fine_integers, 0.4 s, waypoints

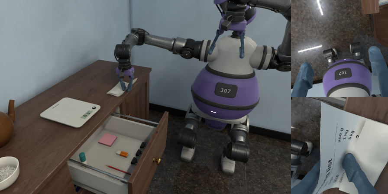R 408 -512 239, 1 4 -100, 0 -100 -4, 14. L 442 -50 510, 0 0 -100, 0 -100 0, 100. Camera 1236 -69 753, -79 -32 -52, -37 93 0
40796,-51163,23945,-31026,38,-83,1386,44189,-5027,51041,31410,-6,8,10000

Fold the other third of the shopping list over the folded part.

40812,-51206,24372,-31998,108,-24,1751,44222,-5069,50997,31416,-7,-1,10000
